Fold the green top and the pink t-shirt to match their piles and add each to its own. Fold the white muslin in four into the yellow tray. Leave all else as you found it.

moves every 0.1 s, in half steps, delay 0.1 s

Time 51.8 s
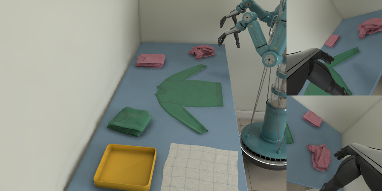C531 R654683785500600500413500549096t515488623i521606624m504606625e736673786 L630683693500600500587500451096t515512623i521394624m504394625e678684635

hold
B501503502
B504511507
B508522513
B511532519
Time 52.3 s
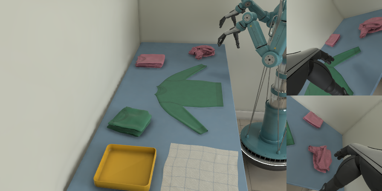C531 R646683779500600500411500547096t515488623i521606624m504606625e730673783 L626682686500600500588500453096t515512623i521394624m504394625e675684631

B514542525
B517550531
B519556534
B520560536
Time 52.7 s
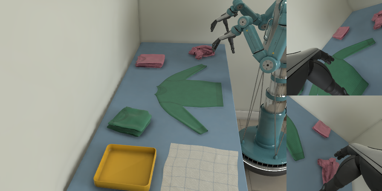C531 R625683758500600500408500539096t515488623i521606624m504606625e706673768 L612683664500600500592500461096t515512623i521394624m504394625e665684611

B521562538
B521562539
B520561537
B519557535
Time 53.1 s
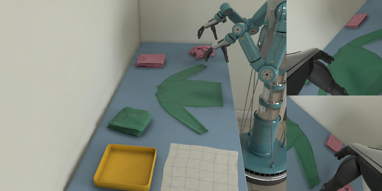C531 R597683725500600500404500528096t515488623i521606624m504606625e676673744 L594683630500600500596500471096t515512623i521394624m504394625e653684584

B517552532
B515544527
B512535522
B509526516
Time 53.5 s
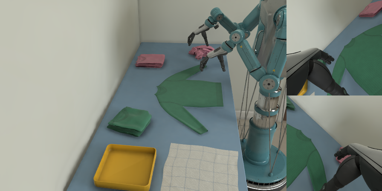C531 R579683698500600500402500520096t515488623i521606624m504606625e657673725 L585683604500600501598500480096t515512623i521394624m504394625e648684563

B505515509
hold
hold
hold
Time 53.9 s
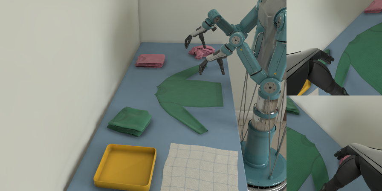C531 R576683694500600500402500519096t515488623i521606624m504606625e653673721 L584683600500600500598500481096t515512623i521394624m504394625e647684559

hold
hold
hold
hold
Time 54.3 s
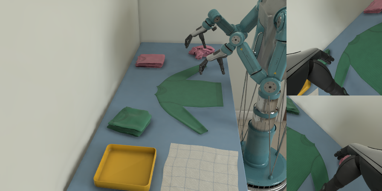C531 R576683694500600500402500519096t515488623i521606624m504606625e653673721 L583683600500600500598500481096t515512623i521394624m504394625e647684559

hold
hold
R500502500 L500502500
R500510500e499514494 L500510500e500510503
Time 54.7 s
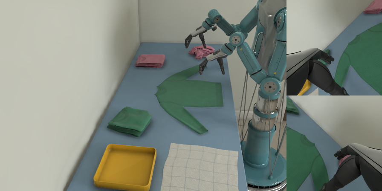C531 R576683694500600500402500519096t515488623i521606624m504606625e654673721 L583683600500600500598500481096t515512623i521394624m504394625e647684559

R500526500e500532490 L500526500e500526503
R500540500e499548489 L500540500e500540503
R499550502e502554491 L499550502e505546504
R500556500e505554491 L497558500e511548506
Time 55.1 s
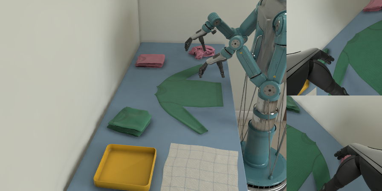C531 R576693694500600500402500519096t515488623i521606624m504606625e654682719 L583692600500600500598500481096t515512623i521394624m504394625e648691560

R500552500e502552491 L497554500500500497500e505546507
R500544500e498548493 L497550500e498544506
R500540500e494548495 L497548500500500497500e495544503
R500542500e494550495 L497552500500500497500e497546500
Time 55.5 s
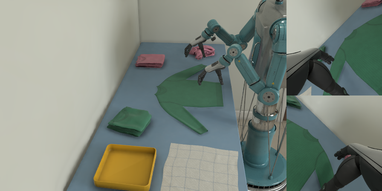C531 R576701694500600500402500519096t515488623i521606624m504606625e654692718 L583702600502600500598498481096t515512623i521394624m504394625e648700561

R500546500e497550495 L499554502500500497500e497546500
R500546500e496550492 L499554502498500496500e497546500
R500542500e496550492 L497554500e497544500
R500534500e492548491 L497546500500500497500e493544502
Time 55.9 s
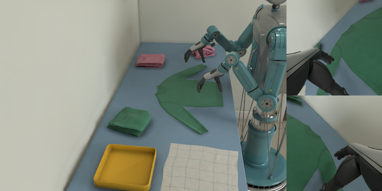C531 R576711694500600500402500519096t515488623i521606624m504606625e654703717 L582713600504600499598496481096t515512623i521394624m504394625e648710561

R500522500e488540490 L500530500e486538504
Re491522492 L500510500
hold
R501498498
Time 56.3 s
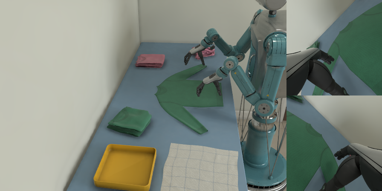C531 R576713694500600500402500519096t515488623i521606624m504606625e652709715 L582717600505600499598495481096t515512623i521394624m504394625e646715561

hold
R500502500
Rt500501500i500499500m500499500 Lt500499500i500501500m500501500
R494502501t500506501i500494501m500493500 L491502505t500494501i500506501m500507500
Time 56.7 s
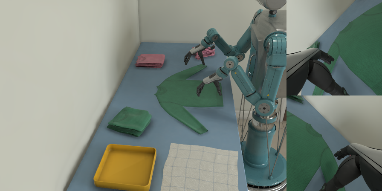C531 R576713694500600500402500519096t515488623i521605624m504606625e652709715 L582717600505600499598495481096t515512623i521395624m504394625e646715561

R486502499t500511501i500489501m500488500 L477502510t500489501i500511501m500512500e476496501
R477502497t500515501i500486501m500488500 L461502517t500485501i500514501m500512500e455490492
R470502496t500513500i500488500m500488500 L450502521t500487500i500512500m500512500e449490500
R463502496t500512500i500489500m500488500 L442502525t500488500i500511500m500512500e449492515
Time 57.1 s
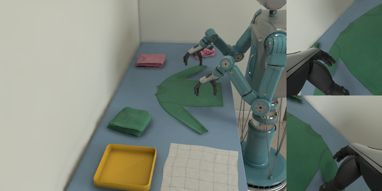C531 R572713693500600500402500519073t515503624i521590626m504592625e649707714 L575717603505600499598495481073t515497624i521410626m504408625e638713561

R457504496t500512500i500489500m500488500 L434502531500500503500t500488500i500511500m500512500
R453506495t500506500i500495500m500494500 L427504533t500494500i500505500m500505500e443484516
R451510494t500504500i500495500m500495500e468484498 L425506532502500504500t500496500i500505500m500505500e439478505
R448512494500498500500t500503500m500498500e468480511 L425508529t500497500m500502500e446480510
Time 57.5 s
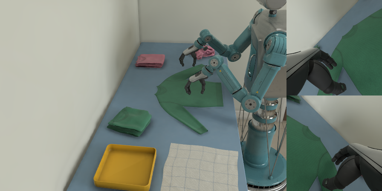C531 R561715692500600500402500518053t515513624i521580626m504581625e642705713 L559718610503600499598496481053t515487624i521420626m504419625e626710565

R448514497t500499500i500499500m500499500e470480509 L424510531500498503500t500501500i500501500m500501500e448478517
R448516497t500502500i500498500m500499500e471482497 L422512533500498503500t500498500i500502500m500501500e446472510
R447518496t500510499i500492499m500496499e471482497 L424514531t500490499i500508499m500504499e450472511
R445522495t500501500i500499500m500499500e468476505 L425516527502500504500t500499500i500501500m500501500e457476519
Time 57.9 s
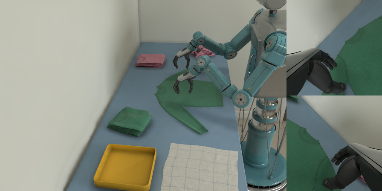C531 R551718691501600500402501518047t515516624i521577625m504579625e636700713 L544721616503600499598497482047t515484624i521423625m504420625e615705568

R446524497m500499500e469476503 L425518529m500501500e455472515
R447532499i500504500e472476503 L429526528e457468509
R448542497e474478500 L436536523500500503500i500498500e459468506
R456550500e481486495 L447544519e471476507
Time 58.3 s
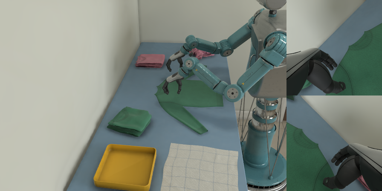C531 R539726691501600500402501518049t515515624i521578625m504579625e629695714 L528727622501600499598499482049t515485624i521422626m504421625e605698571

R466552501 L459548513e479482506
R474546500 L468544511e485484503
R480538499 L477536507e487488503
R488524498 L487524503e495494503
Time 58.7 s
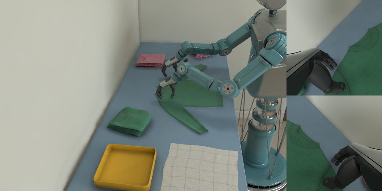C531 R534735691501600500402501518049t515515624i521579625m504579625e626694711 L522735624501600499598499482049t515485624i521421625m504421625e601694573

L494510501
R500502500
hold
hold
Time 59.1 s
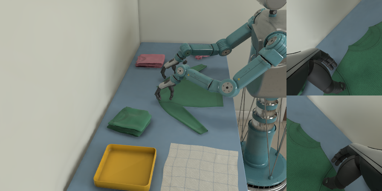C531 R533736691500600500402500518049t515515624i521579625m504578625e626694710 L521736624501600500598499482049t515485624i521421625m504421625e601694573

R500504500 L502504501
R501508498 L502508501
R501512498 L503512500
R501514498 L503514500
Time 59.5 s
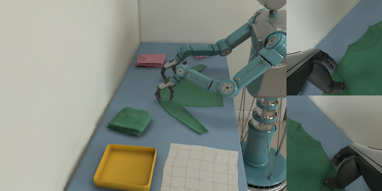C531 R533737691500600500402500518049t515515624i521579625m504578625e626694710 L522738624501600500598499482049t515485624i521421625m504421625e601695573

R503516500 L503516500
R503516500 L502514501
R503514500 L502512501
R501510498 L502510501
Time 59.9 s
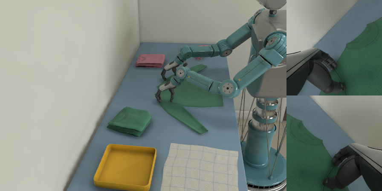C531 R534740691500600500402500518049t515515624i521579625m504578625e627695709 L522740624501600500598499482049t515485624i521421625m504421625e602695573

R501506498
hold
L500504500
hold
Rm500501500
hold
Rt500502500i500499500m500499500 Lt500499500i500501500m500501500
Rt500505500i500495500m500495500 Lt500495500i500505500m500505500
hold
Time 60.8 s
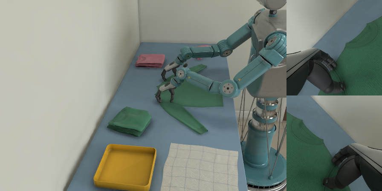C531 R534741690500600500402500518048t515515624i521578625m504578625e627695709 L522741624500600500598500482048t515485624i521421625m504422625e602695573

Rt500505500m500495500 Lt500495500i500505500m500505500
R499504502t500504500i500496500m500495500 Lt500495500i500505500m500505500
Rt500504500i500496500m500495500 Li500505500m500505500
Rt500505500i500496500m500495500 Lt500495500i500505500m500505500
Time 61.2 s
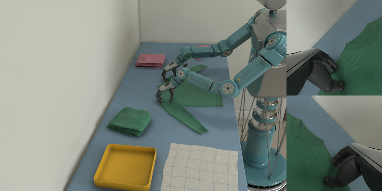C531 R534741690500600500402500518039t515519625i521573625m504572625e627695709 L522741625500600500598500482038t515480625i521427625m504428625e602695573

Rt500505500i500496500m500495500 Lt500495500i500505500m500505500
Rt500505500i500496500m500495500 Lt500495500i500505500m500505500
Rt500506500i500496500m500495500 Lt500494500i500505500m500505500
Rt500506500i500496500m500495500 Lt500494500i500506500m500505500
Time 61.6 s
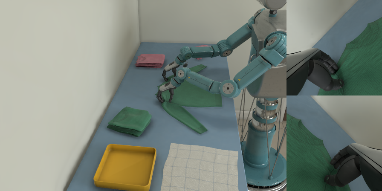C531 R534741690500600500402500518030t515523625i521569625m504566625e627695709 L522741625500600500598500482028t515476625i521432626m504434625e602695573

Rt500506499i500496500m500495500 Lt500494500i500506500m500505500
Rt501507499i500496500m500495500 Lt500494500i500506500m500505500
Ri500495500m500495500 Lt500493500i500506500m500505500
Rt500505500i500495500m500495500 L501506498t500493499i500506500m500505500
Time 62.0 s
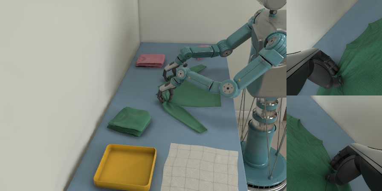C531 R534741690500600500402500518019t515528624i521564625m504560625e627695709 L522740625500600500598500482016t515471625i521439626m504440625e602695574

Rt500504500i500495500m500495500 Lt500492499i500507499m500505500
Rt500504500i500495500m500495500 Lt500493499i500507499m500505500
Rt500505500i500495500m500495500 Lt500494500i500507500m500505500
Rt500505500i500495500m500495500 Lt500494500i500506500m500506500
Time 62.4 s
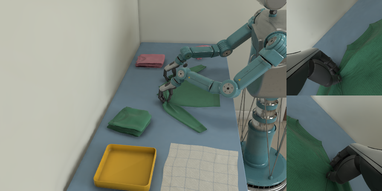C531 R534741690500600500402500518009t515532624i521558625m504554626e627695709 L522740625500600500598500482004t515465625i521445626m504446626e602695573

Rt500506500i500495500m500495500 Lt501499499i500507498m500506499
Rt500506500i500494500m500494500 Lt501496499
Rt500507499i500494499 Lt502479493i499513495m500507496
Rt500503499i500493498 Lt504465486i498518491m501510494
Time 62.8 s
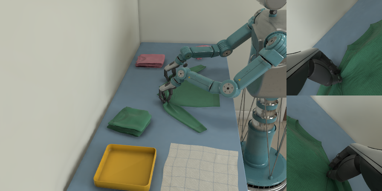C531 R534740690500600500402500518002t515535626i521553626m504549626e627695709 L522740625500600500598500482002t515467626i521451625m504449626e602695573

Rt501515496i499491497m500495497 Lt505458480i497523488m501512493
Rt503528489i498484493m501491494
Rt505539482i497477488m501487492 L498506499
Rt505539480i498476487
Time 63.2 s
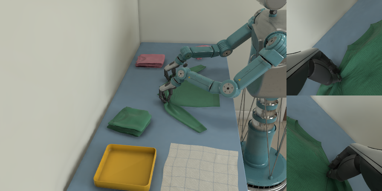C531 R534740690500600500402500518000t515535625i519551626m505549626e627695709 L522740625500600500598500482000t515464625i521449626m505450625e602695573

Rm500486492
Rt505539481
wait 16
R502496501500500500500 L501496498
R504482501 L503484497500500503500
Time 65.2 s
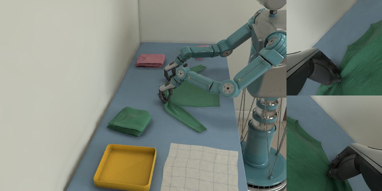C531 R534740690500600500402500518000t515536625i522551626m504549626e627695709 L522740625500600500598499482000t515464625i521449626m505450626e602695573

R506470502500500503500 L505470497
R506460499 L505462497i497525487
R506454499500500503500 L504454498500500503500
R504448501502500504500 L503450500502500504500
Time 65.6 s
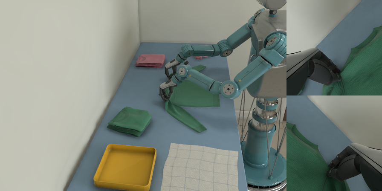C531 R535734690499600500402499517000t515536625i522551626m504549627e628695711 L523734624499600500598501482000t515463625i521449626m505450626e602695571

R504442501502500504500e495488522 L506442499502500504500
R504436501502500504500e491484524 L504438498499500504500
R503432500501500506500 L501432498499500507500
R502430501501500508500 L498428499502500510500
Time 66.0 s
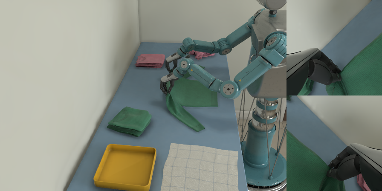C531 R536721690495600501402495517000t515536625i522551626m504549627e627693715 L524722624495600500598505482000t515463625i522449626m505450626e601694570

R499426502501500511500 L498426499504500511500
R499426502503500513500 L497428500503500513500
R496426502502500514500 L494428501502500514500e484480495
R493428502502500514500 L494426501502500514500e481476495
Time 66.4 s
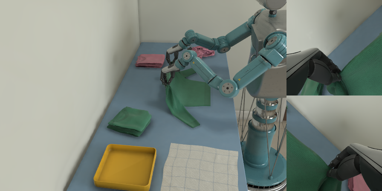C531 R535704691485599502403485517000t515536625i522551626m504549627e625690717 L523704624485599503597515482000t515463625i522449626m505450626e598691568

R492428501503500513500 L493428499503500513500
R490428502503500513500 L490428502503500513500
R489428501503500513500 L489428501502500514500
R487428503503500515500 L487426503502500514500
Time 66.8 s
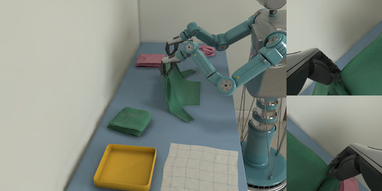C531 R533691691477597504404477517000t515536625i522551626m504549627e621686718 L521691624477597504596523483000t515463625i522449626m505450626e594686569

R487428503503500515500 L486428502502500514500
R487428503503500515500 L486430502502500514500
R485428503503500515500 L486430502503500515500
R482430503503500515500 L483428502503500515500
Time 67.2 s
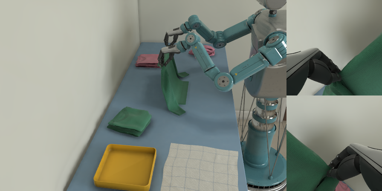C531 R530675692467594506407466516000t515536625i522551626m504549627e618680717 L518676625467594506593533483000t515463625i522449626m505450626e591681570

R479432504503500515500 L479430504503500515500
R476432504502500517500e482466503 L473434504503500515500
R471434505502500517500e482462509 L469436506502500517500
R467438506503500515500e482460509 L469436506502500517500
